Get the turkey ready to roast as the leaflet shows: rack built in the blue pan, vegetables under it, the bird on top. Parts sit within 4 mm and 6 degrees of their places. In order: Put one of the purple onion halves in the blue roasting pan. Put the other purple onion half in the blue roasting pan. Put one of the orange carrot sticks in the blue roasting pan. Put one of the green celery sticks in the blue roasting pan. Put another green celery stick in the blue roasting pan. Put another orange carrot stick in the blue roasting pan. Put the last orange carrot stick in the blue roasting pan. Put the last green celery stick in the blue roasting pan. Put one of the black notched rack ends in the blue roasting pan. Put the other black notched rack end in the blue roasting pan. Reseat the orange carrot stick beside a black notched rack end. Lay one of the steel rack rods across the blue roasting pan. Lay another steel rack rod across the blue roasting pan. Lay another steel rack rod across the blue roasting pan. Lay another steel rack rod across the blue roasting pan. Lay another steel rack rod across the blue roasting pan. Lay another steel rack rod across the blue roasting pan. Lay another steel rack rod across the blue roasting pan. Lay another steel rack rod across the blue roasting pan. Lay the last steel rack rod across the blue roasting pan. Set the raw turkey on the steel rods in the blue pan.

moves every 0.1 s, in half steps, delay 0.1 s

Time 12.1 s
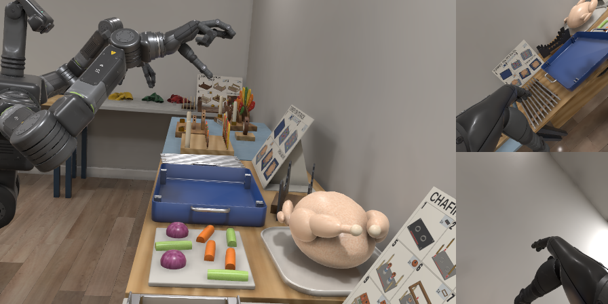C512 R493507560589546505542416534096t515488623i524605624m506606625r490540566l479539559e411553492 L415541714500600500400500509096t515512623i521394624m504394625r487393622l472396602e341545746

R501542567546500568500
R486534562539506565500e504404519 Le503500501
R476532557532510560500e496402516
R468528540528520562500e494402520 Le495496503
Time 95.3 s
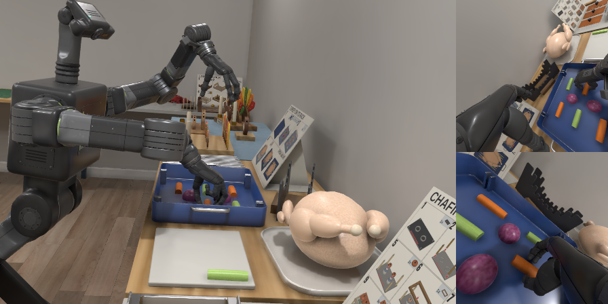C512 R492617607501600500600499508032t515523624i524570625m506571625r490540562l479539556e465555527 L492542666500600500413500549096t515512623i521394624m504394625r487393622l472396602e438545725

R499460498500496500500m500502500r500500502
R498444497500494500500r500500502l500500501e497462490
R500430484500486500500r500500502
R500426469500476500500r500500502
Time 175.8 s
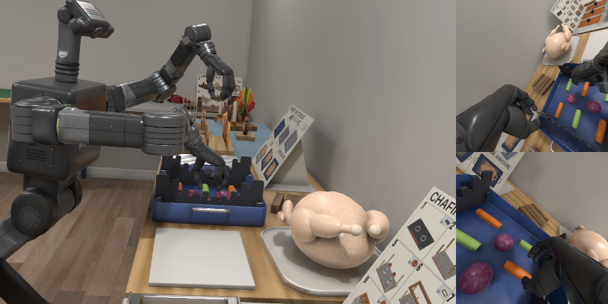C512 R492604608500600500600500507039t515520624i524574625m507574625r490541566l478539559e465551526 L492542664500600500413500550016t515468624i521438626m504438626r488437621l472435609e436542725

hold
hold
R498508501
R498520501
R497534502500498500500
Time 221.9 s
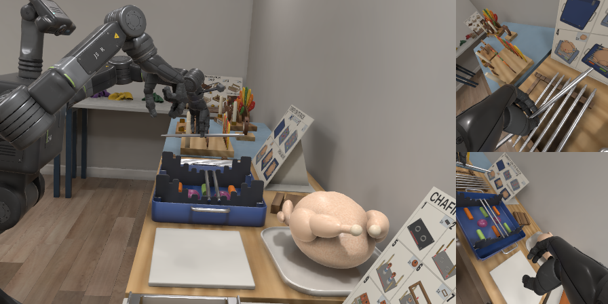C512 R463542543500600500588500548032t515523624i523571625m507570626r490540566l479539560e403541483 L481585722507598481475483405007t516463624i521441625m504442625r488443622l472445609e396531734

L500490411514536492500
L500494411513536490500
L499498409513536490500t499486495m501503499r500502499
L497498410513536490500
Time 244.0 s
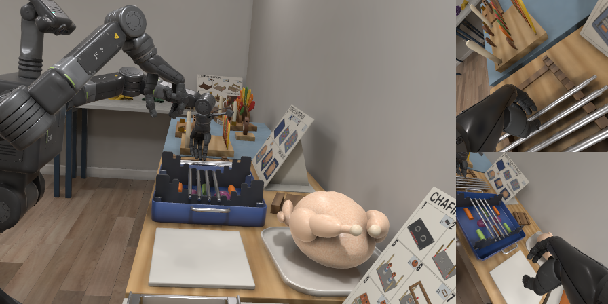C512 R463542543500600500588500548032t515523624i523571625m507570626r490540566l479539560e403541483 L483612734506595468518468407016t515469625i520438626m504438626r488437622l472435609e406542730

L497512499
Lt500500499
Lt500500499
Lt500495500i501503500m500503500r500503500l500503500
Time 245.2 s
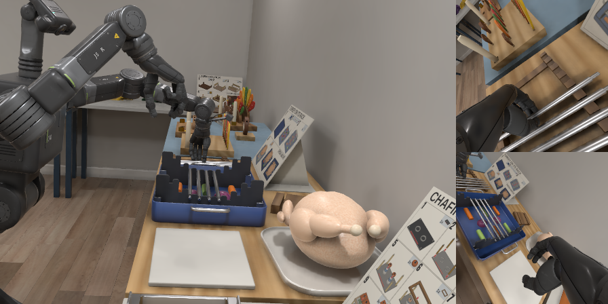C512 R463542543500600500588500548032t515523624i523571625m507570626r490540566l479539560e403541483 L483616734506595468517468407008t515464624i521442625m504442626r487442622l472446609e407543730

L498492501t502485495
L498482501r500504498
L499458498
Re500502500 L498436497e493470500
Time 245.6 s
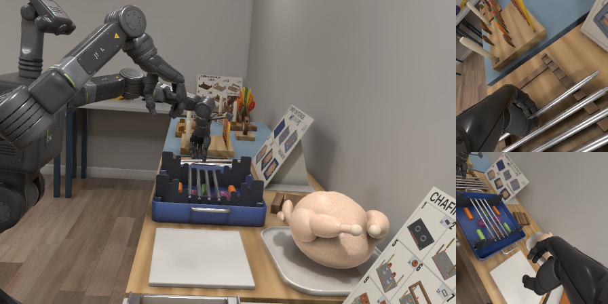C512 R463542543500600500588500548032t515523624i523571625m507570626r490540566l479539560e403541483 L483614735506595468517468407007t515464624i521442625m504442626r487443622l472446609e407543730

L497418488502506499500i499508497r501501500
L495414477503512498500
L493426457506522494500
L491442442509530492500
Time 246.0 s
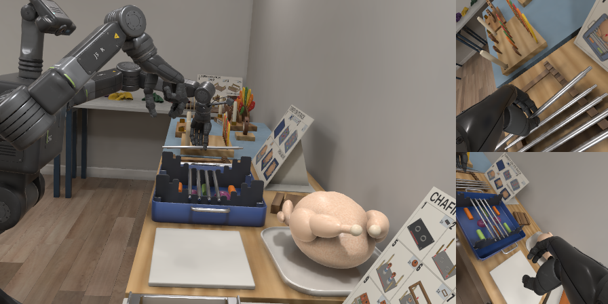C512 R463542543500600500588500548032t515523624i523571625m507570626r490540566l479539560e403541483 L482598731505595470512469406007t516464624i521441625m504442626r488444622l472446609e404537730

L489452432513534490500t499486495m501504498
L489456427513536490500e487474501
L489458425514536492500e489472497
L489460425514536492500e492474495
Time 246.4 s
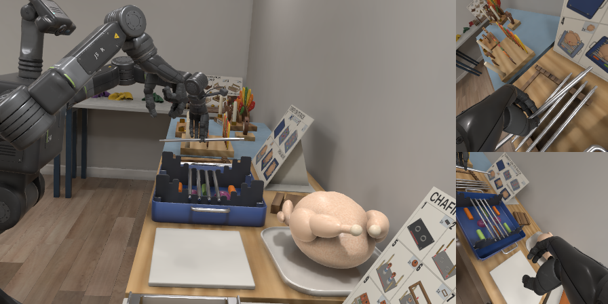C512 R463542543500600500588500548032t515523624i523571625m507570626r490540566l479539560e403541483 L480589717505597477486478403007t516464624i521442625m504442626r488444622l472446609e400532732

L489468425511536491500e495482496
L488476423511538491500e495482496
L487486421513538490500
L487492417513538490500
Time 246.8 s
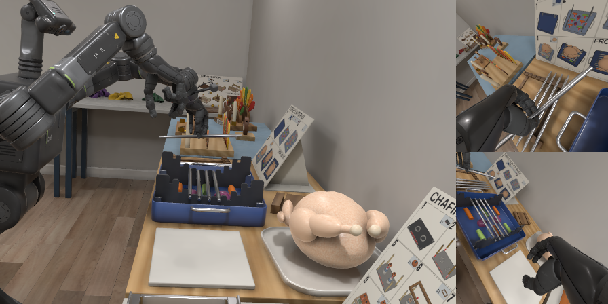C512 R463542543500600500588500548032t515523624i523571625m507570626r490540566l479539560e403541483 L479583702507599485460488409007t516464624i521442625m504442626r488444622l472446609e399527731

L487498417511536491500
L487498417511536491500
L487498417513536490500e518484480
L486498419513536490500e520484476
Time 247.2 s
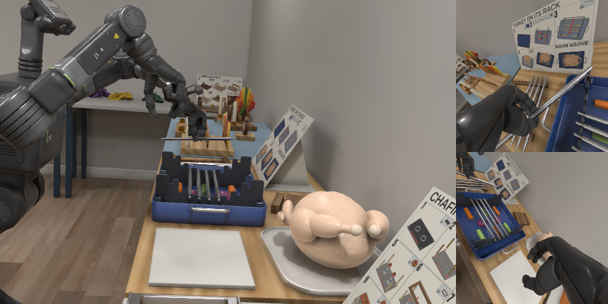C512 R463542543500600500588500548032t515523624i523571625m507570626r490540566l479539560e403541483 L477583685510599492437500422007t516464624i521442625m504442626r488444622l472446609e402525728

L486498419511536491500e521482473
L485498418511538491500
L485496418513538490500
L486498419513536490500
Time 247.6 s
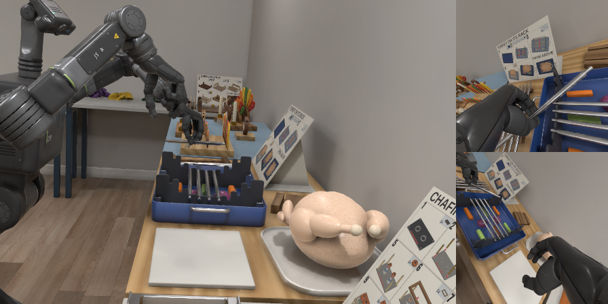C512 R463542543500600500588500548032t515523624i523571625m507570626r490540566l479539560e403541483 L474583668515599497419511442007t516464624i521442625m504442626r488444622l472446609e406521722

L486500419513536490500e528484462
L486498419511536491500e526482458
L486498419511538491500e525484459
L486498419513538490500
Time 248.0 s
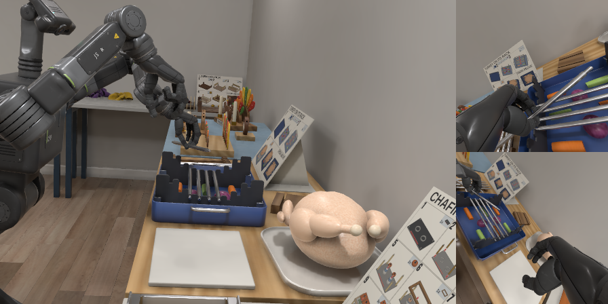C512 R463542543500600500588500548032t515523624i523571625m507570626r490540566l479539560e403541483 L472583651522598502409521466007t516464624i521442625m504442626r488444622l472446609e412518715

L486498419513536490500t498486496r500502499
L486502422511534491500
L488518426510528494500e533498450
L488532435507522496500e535508446
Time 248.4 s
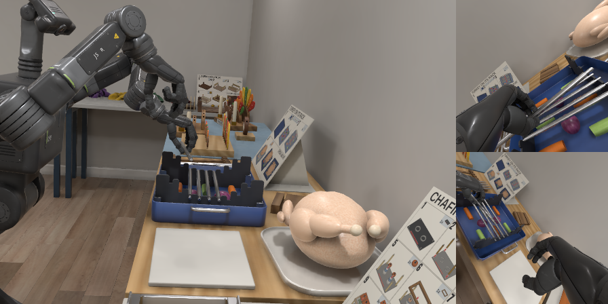C512 R463542543500600500588500548032t515523624i523571625m507570626r490540566l479539560e403541483 L470584634529596504405529492007t515464625i521442625m504442626r488444621l472446609e418517705

L491536454e531516455
L493530474499504498500e522516470
L496516489
hold
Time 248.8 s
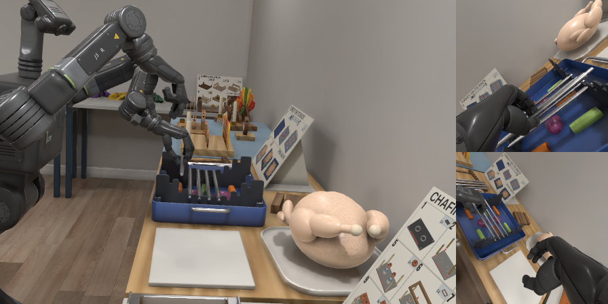C512 R463542543500600500588500548032t515523624i523571625m507570626r490540566l479539560e403541483 L469591625531595504405531500007t515464625i521442625m504442626r488444621l472446609e425519696

hold
L498498501
L498498501
L498500501
L498504504
L497510507499500498500
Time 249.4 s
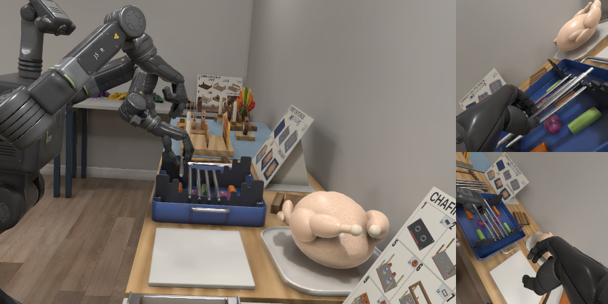C512 R463542543500600500588500548032t515523624i523571625m507570626r490540566l479539560e403541483 L469591625531595504405531500007t515464625i521442625m504442626r488444621l472446609e425520695

L497516507495500499500
L496522505493500500500
L498524504
L498522501
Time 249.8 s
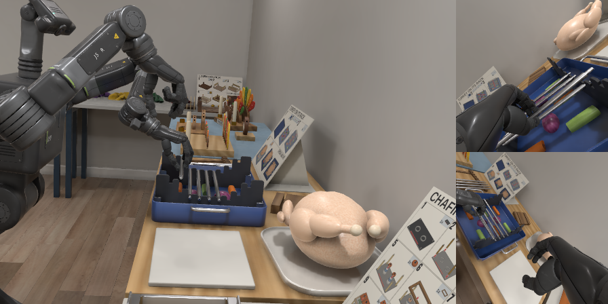C512 R463542543500600500588500548032t515523624i523571625m507570626r490540566l479539560e403541483 L469595625531595501405531499007t515464625i521442625m504442626r488444621l472446609e426523697

L498522501
L497518502
L497512507e502504496
L497508507502500499500
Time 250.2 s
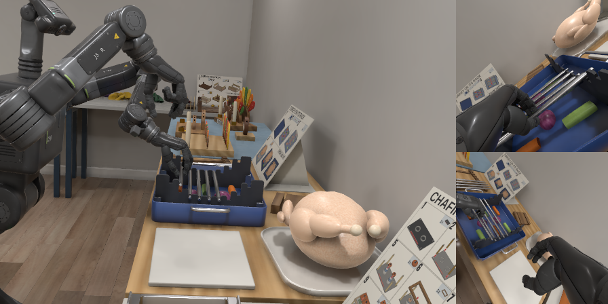C512 R463542543500600500588500548032t515523624i523571625m507570626r490540566l479539560e403541483 L469600625531595500405531498007t515464625i521442625m504442626r488444621l472446609e428526696

L498506504504500500500
L497508499507500500500
L499508498507500500500
Lt499492498i500504499m500502499r500501500
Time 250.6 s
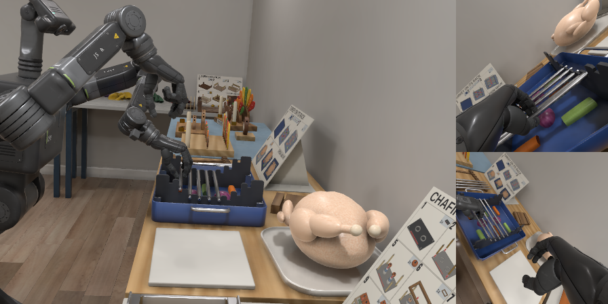C512 R463542543500600500588500548032t515523624i523571625m507570626r490540566l479539560e403541483 L469602626531595503405531500007t515464625i521442625m504442626r488444621l472446609e429526695

L498500501t500499500i500501500m500501500r500500501
Lt500501500i500499500m500499500r500499500l500499500
Lt500502500i500498500m500498500r500498500l500498500
Li500498500m500497500r500497499l500497500
Lt500503500i500497500m500497500r500497500l500496500
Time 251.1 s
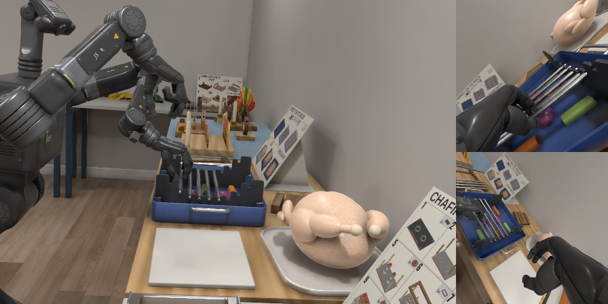C512 R463542543500600500588500548032t515523624i523571625m507570626r490540566l479539560e403541483 L469602626531595505405531500011t515466625i521440625m504441626r488443622l472445609e429527693

Lt500503500i500497500m500497500r500496500l500496500
Li500499500l500493500
Lt500501499l500494500
Lt500500499r500499500
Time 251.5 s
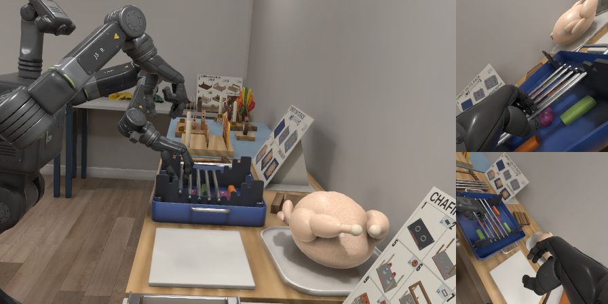C512 R463542543500600500588500548032t515523624i523571625m507570626r490540566l479539560e403541483 L469603626531595505405531500017t515469625i521437625m504438626r488439622l472440609e429527693

L498494501r500499500
L498486501
L499470503500498500500
L499452505
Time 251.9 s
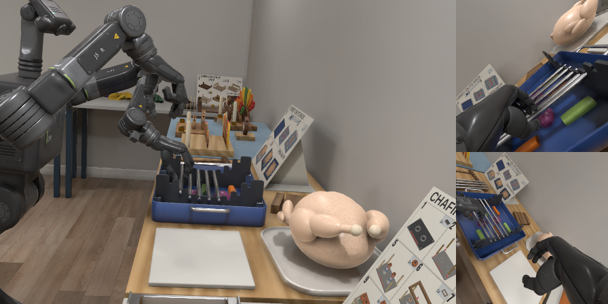C512 R463542543500600500588500548032t515523624i523571625m507570626r490540566l479539560e403541483 L469602626531595505405531500017t515469624i521438625m504437626r488438622l472436609e429526694

L499440514498494501500e476462519
L503436531495486503500e469460526
L507444550491478505500e466470537
L510456567489470509500
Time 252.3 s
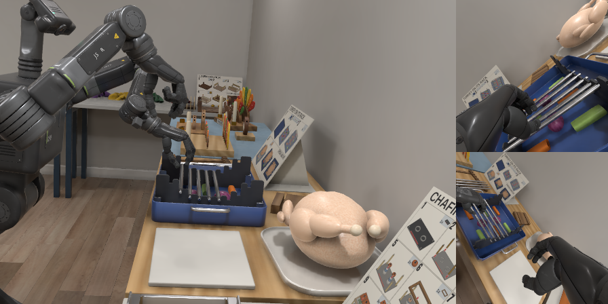C512 R463542543500600500588500548032t515523624i523571625m507570626r490540566l479539560e403541483 L469591629530595505405530495017t515469624i521438625m504437626r488437622l472435609e424519697

L512470577487466510500
L511484584487464510500
L512492586489464509500e471506545
L512496586489464509500e470504544
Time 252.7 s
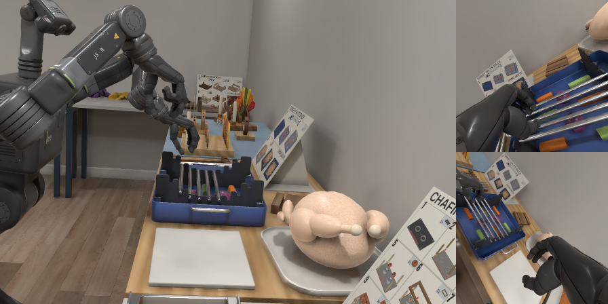C512 R463542543500600500588500548032t515523624i523571625m507570626r490540566l479539560e403541483 L471584643522597503407522471017t515469624i521438625m504437626r488437622l472435609e417519708

L513498588488462507500e470508544
L512498589486462508500
L512498589487464510500
L512498589487464510500
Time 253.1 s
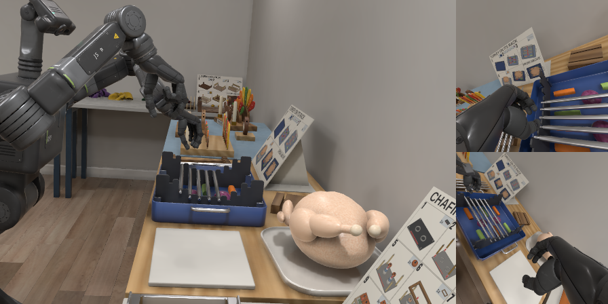C512 R463542543500600500588500548032t515523624i523571625m507570626r490540566l479539560e403541483 L474584661516599499417513446017t515469624i521438625m504437626r488437622l472435609e411521717

L512498589489464509500e473512533
L512498589489464509500e476510526
L512498586488464507500e476512526
L512500586486464508500e482514520
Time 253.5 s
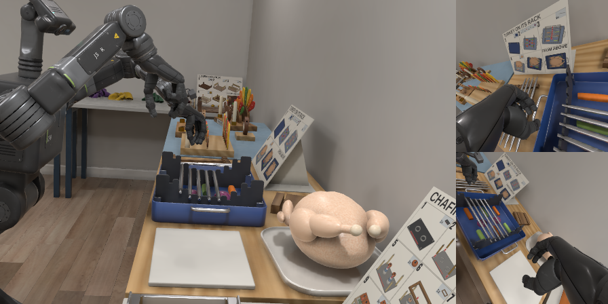C512 R463542543500600500588500548032t515523624i523571625m507570626r490540566l479539560e403541483 L477584679510599493433502425017t515469624i521438625m504437626r488437622l472435609e406524724

L511498587487464510500
L511496587489464509500
L511498587489464509500
L512500586489464509500
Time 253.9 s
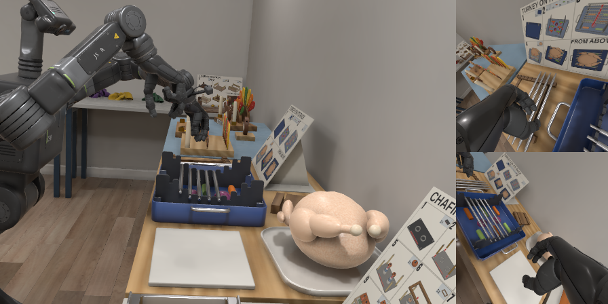C512 R463542543500600500588500548032t515523624i523571625m507570626r490540566l479539560e403541483 L479584697506599486455490411017t515469624i521438625m504437626r488437622l472435609e402527729

L512510582486462508500e499512505
L510526574486462508500e505512501
L506542564489464509500
L506556560489464509500
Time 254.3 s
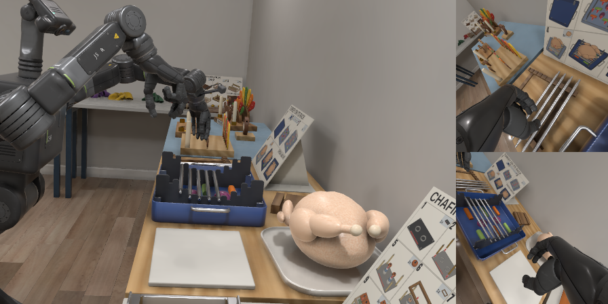C512 R463542543500600500588500548032t515523624i523571625m507570626r490540566l479539560e403541483 L482587713505597478481479404017t515469624i521438625m504437626r488437622l472435609e401530730

L506564552489466509500
L506564548488466507500
L503554540491472505500
L500536528493480504500
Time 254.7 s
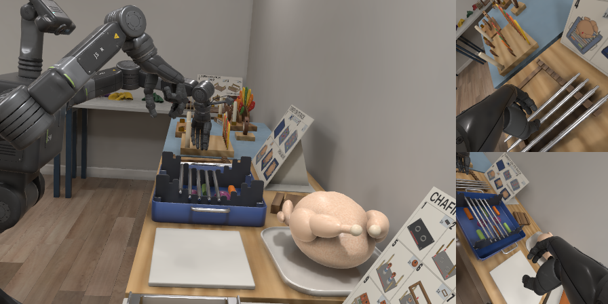C512 R463542543500600500588500548032t515523624i523571625m507570626r490540566l479539560e403541483 L483600724504595471507470405017t515469624i521438625m504437626r488437622l472435609e405536729

L499518514497488502500
L499504505
L498500501
hold
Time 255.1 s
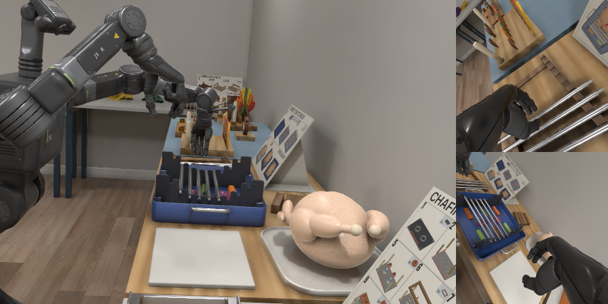C512 R463542543500600500588500548032t515523624i523571625m507570626r490540566l479539560e403541483 L484605728506595468517467407017t515469624i521438625m504437626r488437622l472435609e407539729

hold
L499504498
L499512498
L497524499
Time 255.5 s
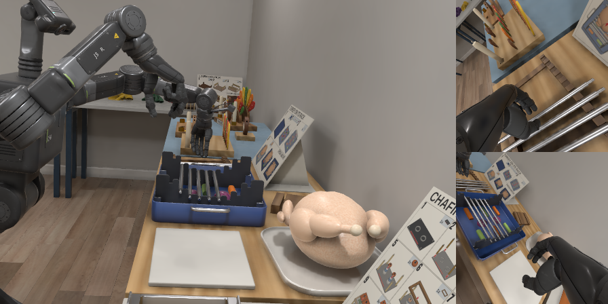C512 R463542543500600500588500548032t515523624i523571625m507570626r490540566l479539560e403541483 L484606728506595468517468407017t515469624i521438625m504437626r488437622l472435609e407539729

L497532499e506510499
L497534499e508510498
L499530498e507506496
L499520498e503506498
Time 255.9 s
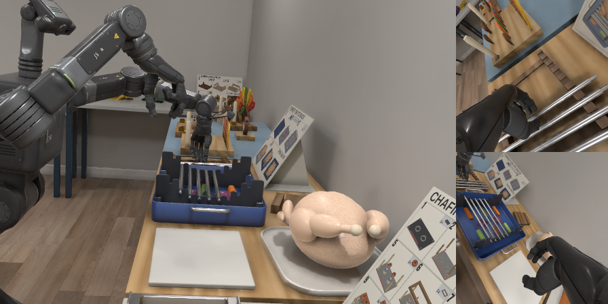C512 R463542543500600500588500548032t515523624i523571625m507570626r490540566l479539560e403541483 L484613728505595468517468407017t515469624i521438625m504437626r488437622l472435609e408541729

L497512499
hold
hold
hold
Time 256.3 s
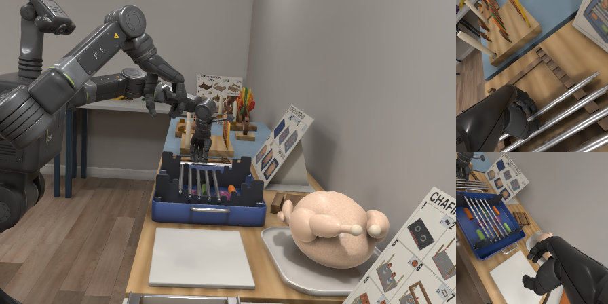C512 R463542543500600500588500548032t515523624i523571625m507570626r490540566l479539560e403541483 L484615727506595468517468407016t515469624i521438625m504437626r488437622l472435609e409542728

Lt500496500i500505500m500506499r500505500l501506500
hold
Lt500496500i500506500m500506500r500505500l500506500
Li500504500m499500500r500505500l500506500
Lt500495499i500503499m500501499r500505500l500504500
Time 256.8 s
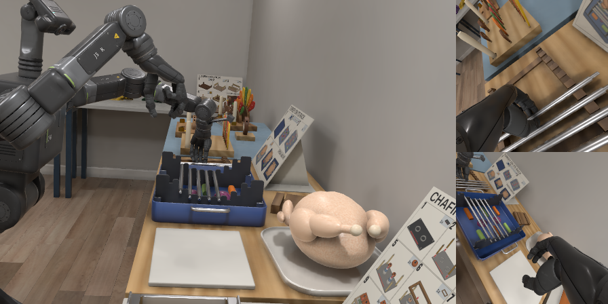C512 R463542543500600500588500548032t515523624i523571625m507570626r490540566l479539560e403541483 L484615728506595468517468407010t515466625i521442626m504442626r488442622l472442609e409542728

Lt501490496i500505497m500502498r500502499
L499498498t501485495i499507497m500504498r500503499
Lm500503499
L500494500500498500500l500501500
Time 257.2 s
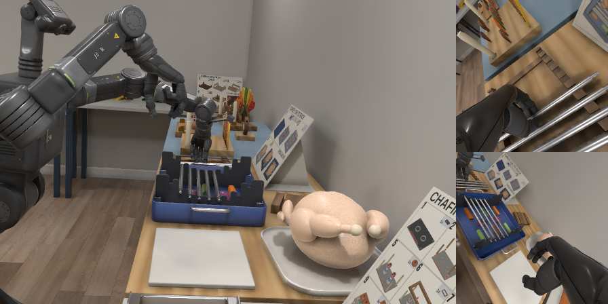C512 R463542543500600500588500548032t515523624i523571625m507570626r490540566l479539560e403541483 L484616728506595468517468407008t515465624i521443625m504442625r487443622l473445609e409542728

L497488499m501504499
L497472499r501504498
L497450499
L497428495500502500500
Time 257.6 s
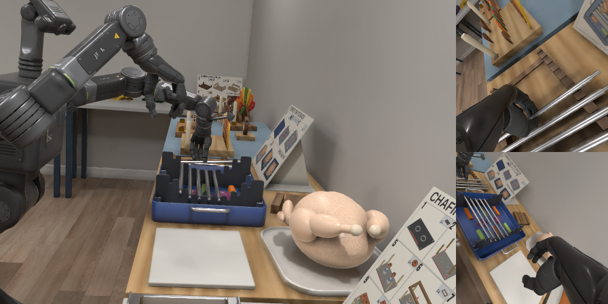C512 R463542543500600500588500548032t515523624i523571625m507570626r490540566l479539560e403541483 L484612728506595468517468407007t515465624i520442626m504443625r487444622l472446609e408542729

L496416486502508499500i500509497m500503499r500501500
L494420471505516497500
L489434455508524493500e483464503
L485448441509530492500
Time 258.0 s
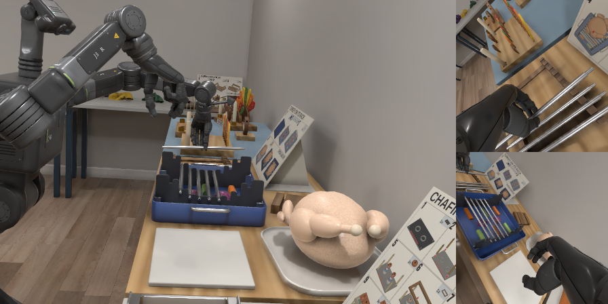C512 R463542543500600500588500548032t515523624i523571625m507570626r490540566l479539560e403541483 L483597724505595470509470405007t516465624i521442626m504443625r487445622l472446609e406536729

L484454435511536491500
L485458432514536492500
L485460432513536490500
L485464432511536491500
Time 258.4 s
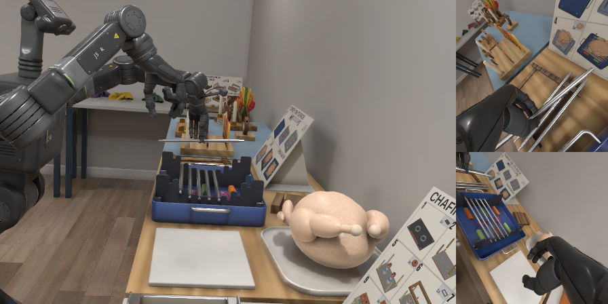C512 R463542543500600500588500548032t515523624i523571625m507570626r490540566l479539560e403541483 L480588711504597478484479404007t516465624i521442626m504443625r487445622l472446609e402530730

L484470430511538491500e492476495
L482478427512538493500e499478491
L481488425512536493500e504486491
L482494424511536491500e508492490
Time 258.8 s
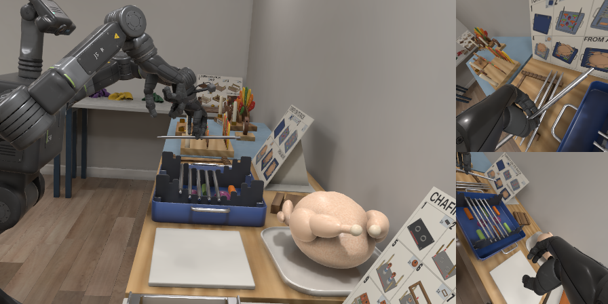C512 R463542543500600500588500548032t515523624i523571625m507570626r490540566l479539560e403541483 L477583696505599485458488410007t516465624i521442626m504443625r487445622l472446609e401526729

L483496422511536491500e511488487
L481498423511536491500e513484483
L479500424511536491500
L479498424511536491500
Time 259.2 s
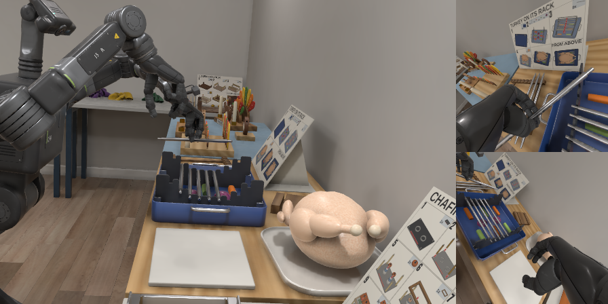C512 R463542543500600500588500548032t515523624i523571625m507570626r490540566l479539560e403541483 L474583680509599492436499423007t516465624i521442626m504443625r487445622l472446609e403524726

L481498425512536493500
L482498424511536491500
L482498424511536491500e522484470
L479498424511536491500e521478466
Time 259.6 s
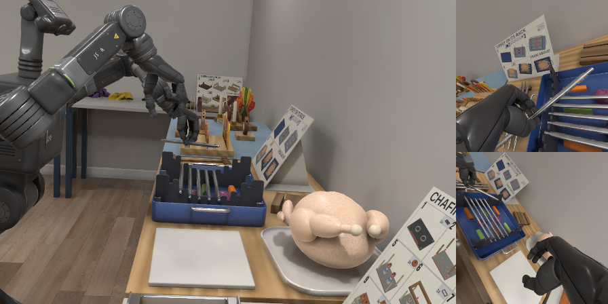C512 R463542543500600500588500548032t515523624i523571625m507570626r490540566l479539560e403541483 L471583664513599497419509443007t516465624i521442626m504443625r487445622l472446609e407522722

L481496425511536491500
L481498425511538491500t499487496i500508497r500502499
L481500425512538493500
L481498425511536491500
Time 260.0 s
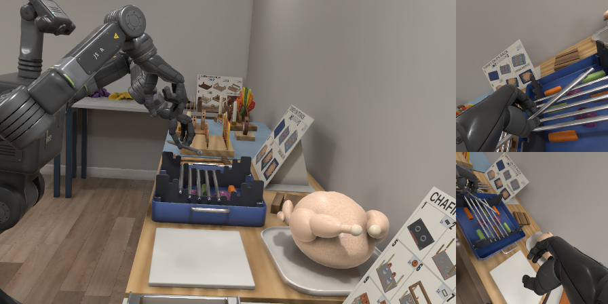C512 R463542543500600500588500548032t515523624i523571625m507570626r490540566l479539560e403541483 L467583649519598502407519467007t516465624i521443625m504443625r487445622l472446609e412518714

L479498424511536491500e524484455
L479502426509532492500e524484451
L481510430508528493500e528494446
L484516439506520494500e529502452
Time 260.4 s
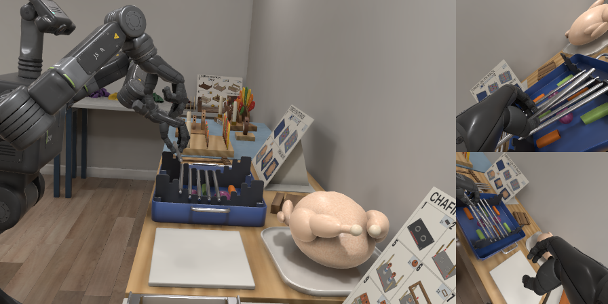C512 R463542543500600500588500548032t515523624i523571625m507570626r490540566l479539560e403541483 L464583633526597504404526492007t515465624i521443625m504443625r487445621l472446609e418515705

L487518456503510498500e525504457
L493512476500504500500
L497504490
hold
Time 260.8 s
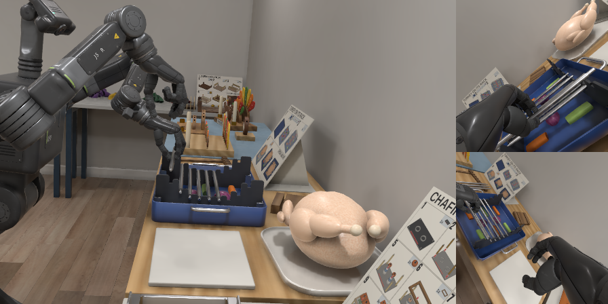C512 R463542543500600500588500548032t515523624i523571625m507570626r490540566l479539560e403541483 L462587625527596504404527500007t515465624i521443625m504443625r487445621l472446609e423516696

hold
hold
L498500504
L499506505502498499500
L500514507497498499500
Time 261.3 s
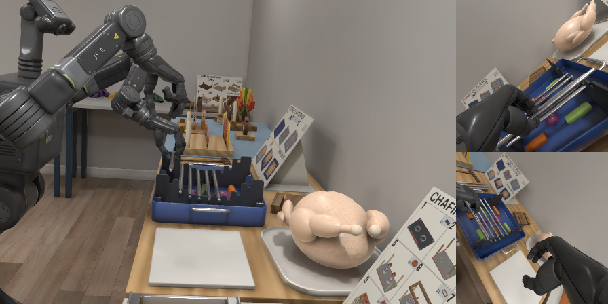C512 R463542543500600500588500548032t515523624i523571625m507570626r490540566l479539560e403541483 L462587625527596504404527500007t515465624i521443625m504443625r487445621l472446609e423516696

L499520505495500499500
L498524504495500499500
L498522504
L496516505
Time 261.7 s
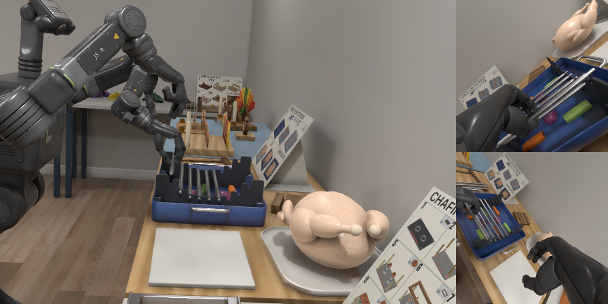C512 R463542543500600500588500548032t515523624i523571625m507570626r490540566l479539560e403541483 L462591625528596502404528498007t515465624i521443625m504443625r487445621l472446609e425520697

L497508507
L498506504503500501500
L498508501505500501500
L497508499507500500500
